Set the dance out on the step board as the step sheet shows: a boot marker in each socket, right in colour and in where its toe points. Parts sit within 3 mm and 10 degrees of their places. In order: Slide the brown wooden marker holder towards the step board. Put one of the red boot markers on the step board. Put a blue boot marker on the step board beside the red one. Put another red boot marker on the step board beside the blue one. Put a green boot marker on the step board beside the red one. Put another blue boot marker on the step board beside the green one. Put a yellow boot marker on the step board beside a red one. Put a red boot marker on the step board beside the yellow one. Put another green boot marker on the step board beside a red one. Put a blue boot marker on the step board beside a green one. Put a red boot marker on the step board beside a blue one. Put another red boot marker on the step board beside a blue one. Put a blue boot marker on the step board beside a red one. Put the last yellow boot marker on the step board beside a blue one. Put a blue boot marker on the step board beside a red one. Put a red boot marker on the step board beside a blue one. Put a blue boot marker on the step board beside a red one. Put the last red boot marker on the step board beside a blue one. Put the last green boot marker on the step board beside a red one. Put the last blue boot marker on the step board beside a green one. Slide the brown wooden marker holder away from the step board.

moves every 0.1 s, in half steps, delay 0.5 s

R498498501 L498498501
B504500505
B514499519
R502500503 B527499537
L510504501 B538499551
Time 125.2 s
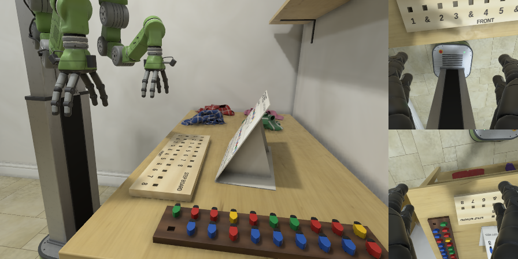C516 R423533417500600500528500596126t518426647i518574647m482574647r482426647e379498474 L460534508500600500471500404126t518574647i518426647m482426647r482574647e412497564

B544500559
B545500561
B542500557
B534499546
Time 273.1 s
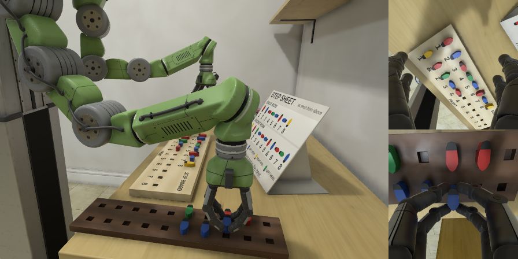C516 R518582362501600500599499483006t519489646i518511646m482510646r482489646e446537387 L513550529500600500573500432126t518574647i518426647m482426647r482574647e442511510

R462498611501416502500
R461500615501416502500
R461500615501416502500
R460500613501416502500
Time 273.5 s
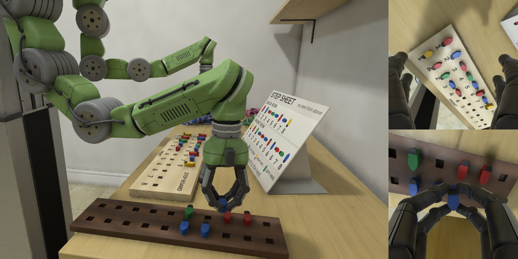C516 R515575373501600500597499522005t519489646i518511646m482510646r482490645e443536391 L513550529500600500573500432126t518574647i518426647m482426647r482574647e442511510

R461500615503416501500
R461500615503416501500
R461500615501416502500
R461500615501416502500
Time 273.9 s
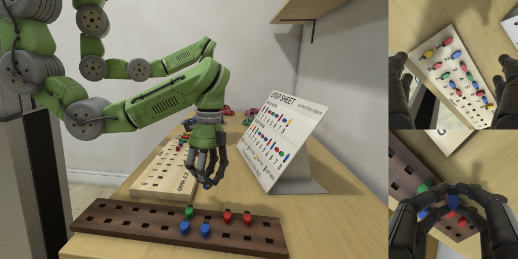C516 R507574398501600499565500576005t519489646i518511646m482510646r482490645e433537400 L513550529500600500573500432126t518574647i518426647m482426647r482574647e442511510

R461500615503416501500
R461500615503416501500
R461500615503418501500
R461500615503418501500
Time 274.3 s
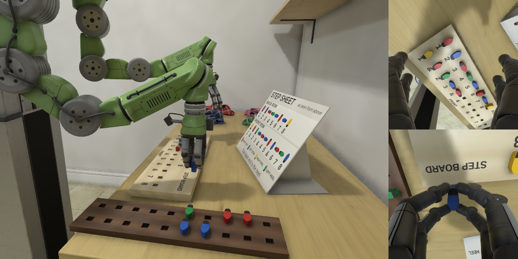C516 R499574423500600499506501600005t519489646i518511646m482510646r482490645e427536407 L513550529500600500573500432126t518574647i518426647m482426647r482574647e442511510

R462500613502416499500
R467512601502416499500
R472526582503420501500
R478534557503438501500
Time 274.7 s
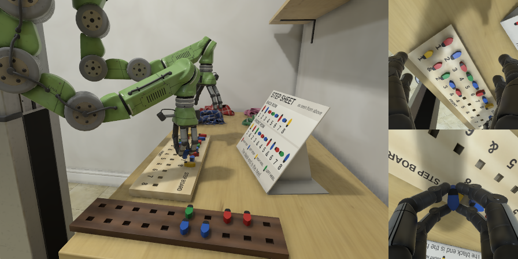C516 R490575449500600499445501584005t519489646i518511646m482510646r482490645e426535414 L513550529500600500573500432126t518574647i518426647m482426647r482574647e442511510

R487534533502460499500
R494522514504480499500
Re499484498
R499500498502500499500t499508496i500487494m500489495r500511495
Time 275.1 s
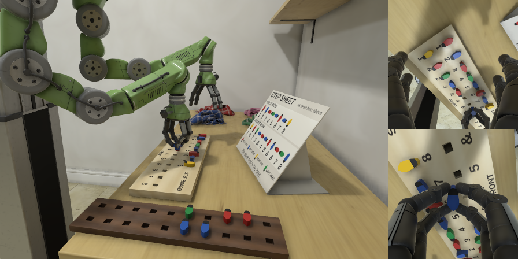C516 R484577469500600499409501542005t519489646i518511646m482510646r482490645e427533420 L513550530500600500573499432126t518574647i518426647m482426647r482574647e442511510

Rt499507497i500489495m500491496r500509496
Rr500509497
R499502496
R500504494
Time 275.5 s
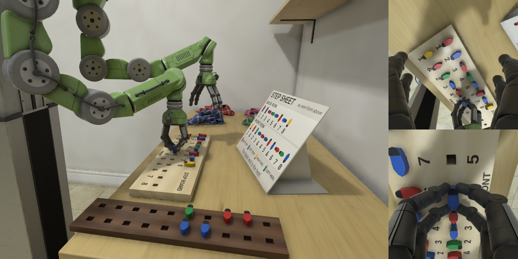C516 R482582476500600500401500516005t519489646i518511646m482510646r482490645e427534423 L513550529500600500573499432126t518574647i518426647m482426647r482574647e442511510

R500508494
R499510496
R497510499
R497508499
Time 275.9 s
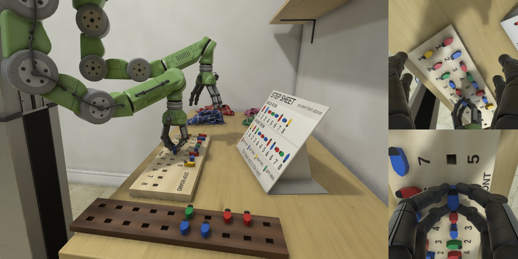C516 R482583476500600500401500517006t518489646i518511646m482510646r482489646e427534423 L513550530500600500573499432126t518574647i518426647m482426647r482574647e442511510

R497510499
R497510499
R499508498
R499504498
